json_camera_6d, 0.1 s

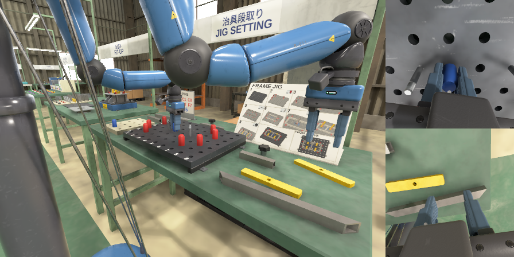R 306 23 424, 0 96 28, 72 20 -66, 42. L -83 -8 870, 0 96 28, 56 23 -79, 23. Base. Camera 306, 0 -96 -29
{"right": {"position": [0.306, 0.023, 0.424], "rotation": [0.693, -0.206, 0.691, 0.721, 0.197, -0.665], "gripper": 0.042}, "left": {"position": [-0.083, -0.008, 0.870], "rotation": [0.826, -0.160, 0.541, 0.564, 0.230, -0.793], "gripper": 0.023}, "base": [0.000, 0.000, 0.000]}

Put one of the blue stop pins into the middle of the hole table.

{"right": {"position": [0.306, 0.023, 0.424], "rotation": [0.693, -0.207, 0.690, 0.721, 0.197, -0.665], "gripper": 0.043}, "left": {"position": [-0.083, -0.004, 0.872], "rotation": [0.826, -0.161, 0.540, 0.564, 0.230, -0.793], "gripper": 0.000}, "base": [0.000, 0.000, 0.000]}
